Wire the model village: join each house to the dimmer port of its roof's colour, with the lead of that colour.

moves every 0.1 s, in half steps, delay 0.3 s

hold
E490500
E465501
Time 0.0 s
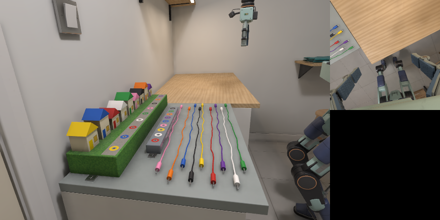C518 R605508528500600499542501591138e677409488

E435501
E415502
E415502
E438501
hold
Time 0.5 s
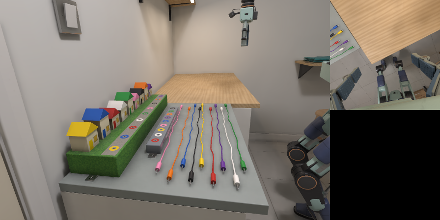C518 R605508528500600499542501591138e677409488

hold
hold
hold
hold
hold
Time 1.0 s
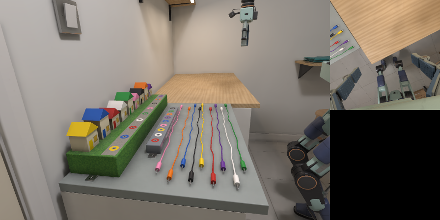C518 R605508528500600499542501591138e677409488

hold
B500501500
B500504501
B501507503
B501510504
B502514505
B502517505
B502520506
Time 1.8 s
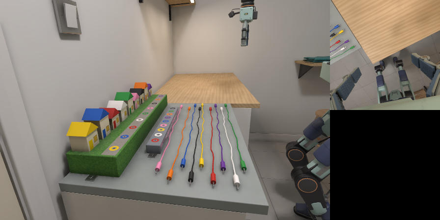C518 R603508524500600499542501591138e676409485

B502523508
B502526509
B503528509
B503530510
B503532511
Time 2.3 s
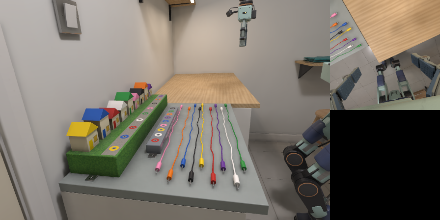C518 R596508512500600499539501592138e670409474

B503534512
B504535512
B504536512
B504538513
B503539513
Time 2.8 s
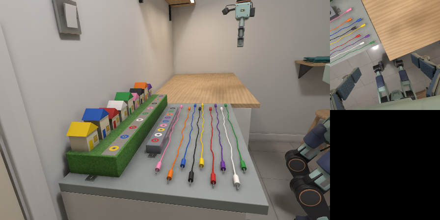C518 R586508491500600499535501594138e661409457

B503538513
B504538513
B504538513
B504538512
B503537512
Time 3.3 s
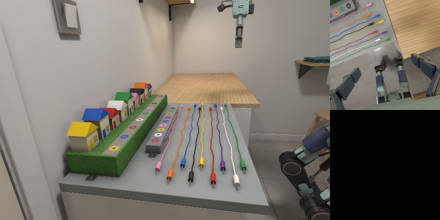C518 R575508467500600499531501595138e651409436

B503537513
B503535512
B504533511
B503531510
B503529510
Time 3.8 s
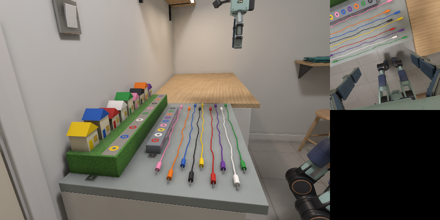C518 R565508442500600499526501597138e643409415

B503527509
B502524508
B502521507
B502518507
B502516506
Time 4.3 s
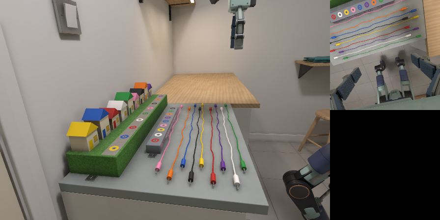C518 R558508424500600499523501597138e637409399

B501513504
B501509503
B501506502
hold
hold
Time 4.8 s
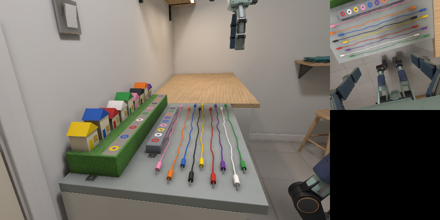C518 R555508414500600499521500598138e634409391

hold
hold
hold
R500502500
R500508500e500508500
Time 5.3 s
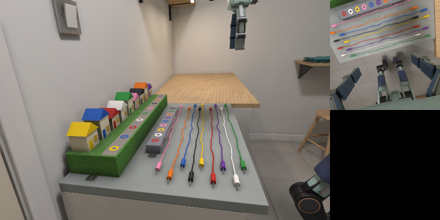C518 R555508413500600499521501598138e634409391

R500516500e500518500
R500524500e500526500
R500534500e500534500
R500542500e500540500
R500550500e498544500
R500550500e498542500
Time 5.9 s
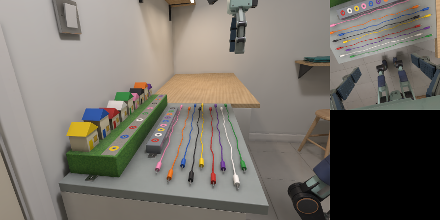C518 R555514413500600499521501598138e634414391

R500544500e498540500
R500540500e500540500
R500540500e500540500
R500538500e502540500
R500540500e502540500
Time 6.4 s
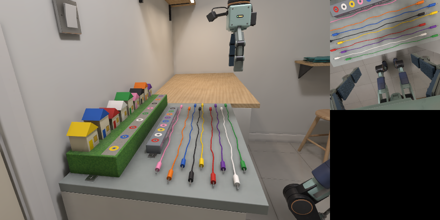C518 R555525413500600499521501598138e633426391

R500542500e500540500
R502542500e500540500
R500538500e502540500
R500538500e500542500
R500542500e500542500
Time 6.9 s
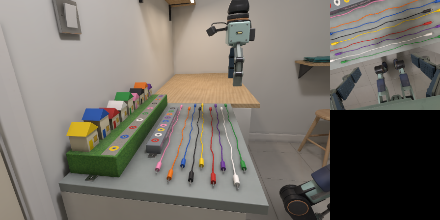C518 R555538413500600499521501598138e633437391

R500540500e500540500
R500540500e500540500
R500538500e500540500
R500540500e500540500
R500540500e500540500
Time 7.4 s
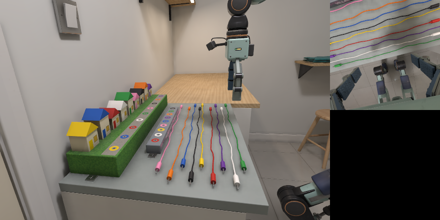C518 R555548413500600499521501598138e633448391

R500540500e500540500
R500540500e500540500
R500540500e500540500
R500538500e500540500
R500536500e502540500
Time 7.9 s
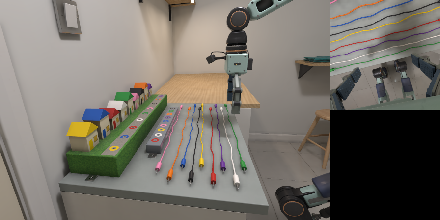C518 R555559413500600499521501598138e633459391

R500530500e504540499
R500522500e504532499
R500512500e502518500
hold
hold
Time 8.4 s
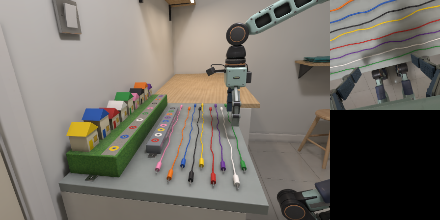C518 R555568413500600499521501598138e634470391

hold
R500500500
Re504510499
Re506520499
Re508526498
Re510530498
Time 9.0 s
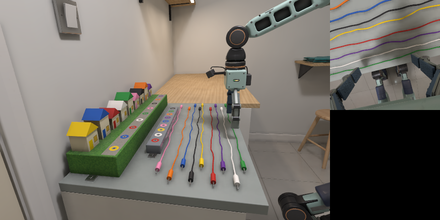C518 R555569413500600499521501598138e634471391

Re510536498
Re507536496
Re507534496
Re506532499
R500502500e504528499
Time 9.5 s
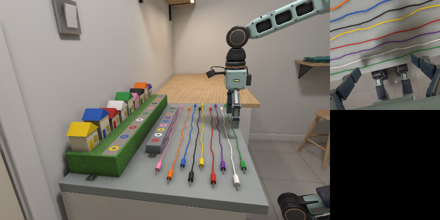C518 R555569413500600499520501598138e637480390

Re502522500
hold
hold
hold
hold
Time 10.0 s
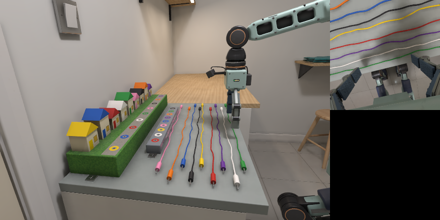C518 R555569413500600499520501598138e638486390

hold
hold
R485496489495510497460
R466488474488524492460
R447482462483536489460
R437478454479544488460
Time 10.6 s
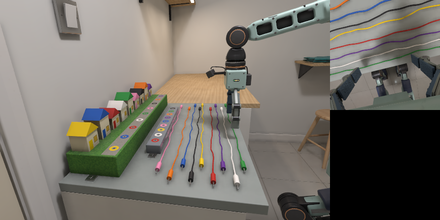C518 R554569412501600498523502597136e636486390

R430476449477546487460
R428474448475548487460
R425474444474550485460
R427474446474550485460
R427474444475550487464
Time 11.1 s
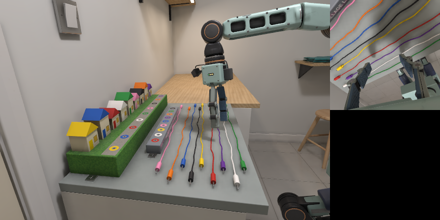C518 R536562400508597477560514579071e616495394

R428472448475548489500
R425474446475550487500
R428478448475550487500
R434482448475550487500
R437490454475550487500
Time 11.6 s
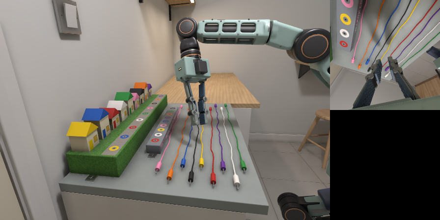C518 R515554384504587451593515535021e596511398

R435510465475550487500
R433528475475548489500
R444544485478542490500
R460548492482534492500
R472542496489522496500
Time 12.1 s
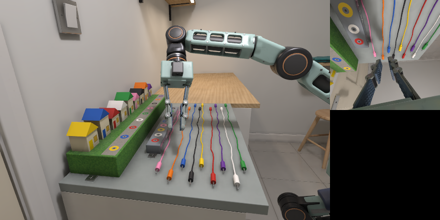C518 R497556374489575434599505488021e589520399

R481532498496510499500
R489518498500504500500
hold
hold
hold
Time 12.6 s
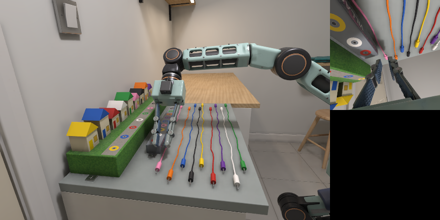C518 R492565372482570431597499475021e590520400

R496506480500496500496
R491512459500492500500
R492522451500492500500
R493526457500492500500
R494526473
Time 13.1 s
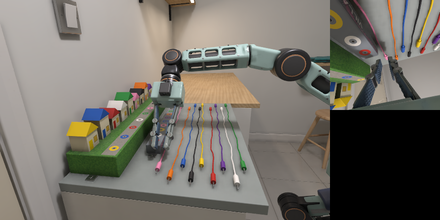C518 R491566368484571431597500477017e588522398

R497526486
R502516498
hold
hold
hold
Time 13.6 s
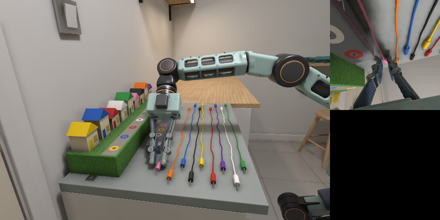C518 R490572362486571430598500481017e586524396

R500500500500500500483
hold
hold
hold
hold
hold
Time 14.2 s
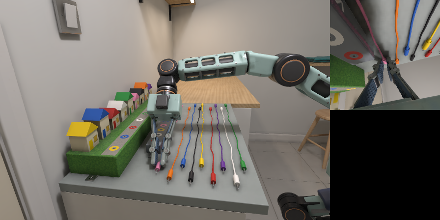C518 R490572362486570430598500481011e586523396

R498488502507500503500
R500464508516502509500
R503442514530502516500
R509424523541500522500
R515430534546498525500
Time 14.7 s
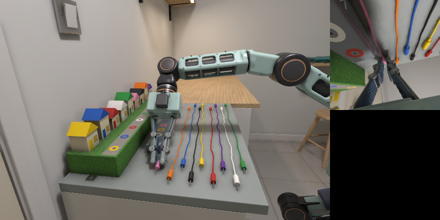C518 R490569362484574434598504480010e588521394

R526444548549494529500
R536462556549488531500
R541472559547486531500
R541476561545486529500
R539478559545484527500
